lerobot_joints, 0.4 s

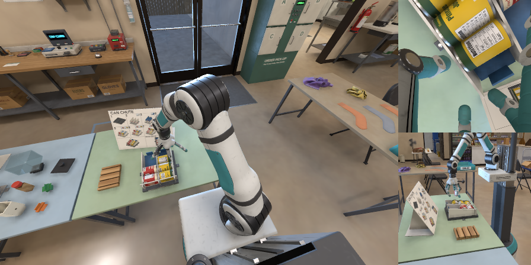R joints -28 30 111 2 38 25, 500 241 147, 0 3 -100, 100 2 0, 64, tips 0 -40 147, 104 -34 137, 24 32 147, -24 33 147, -105 -34 136. Torso joints 718. Base. Camera 16 170 879, 61 -16 -77, -26 -97 0
{"j1.pos": -27.8, "j2.pos": 30.2, "j3.pos": 110.9, "j4.pos": 2.4, "j5.pos": 37.9, "j6.pos": 24.5, "grip.pos": 41, "thumb_x.pos": 0.0, "thumb_y.pos": -40.1, "thumb_z.pos": 146.9, "index_x.pos": 103.7, "index_y.pos": -33.6, "index_z.pos": 137.2, "middle_x.pos": 23.5, "middle_y.pos": 32.3, "middle_z.pos": 146.8, "ring_x.pos": -23.6, "ring_y.pos": 32.6, "ring_z.pos": 146.8, "little_x.pos": -105.3, "little_y.pos": -34.3, "little_z.pos": 135.5, "t1.pos": 718.2, "forward.pos": 0.0, "left.pos": 0.0, "turn_left.pos": 0.0}

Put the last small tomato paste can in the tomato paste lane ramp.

{"j1.pos": -13.5, "j2.pos": 20.8, "j3.pos": 124.5, "j4.pos": 13.0, "j5.pos": 34.1, "j6.pos": 0.5, "grip.pos": 41, "thumb_x.pos": 0.0, "thumb_y.pos": -40.5, "thumb_z.pos": 146.9, "index_x.pos": 110.8, "index_y.pos": -35.9, "index_z.pos": 131.2, "middle_x.pos": 23.6, "middle_y.pos": 32.5, "middle_z.pos": 146.7, "ring_x.pos": -23.7, "ring_y.pos": 32.7, "ring_z.pos": 146.8, "little_x.pos": -112.6, "little_y.pos": -36.9, "little_z.pos": 128.9, "t1.pos": 718.2, "forward.pos": 0.0, "left.pos": 0.0, "turn_left.pos": 0.0}
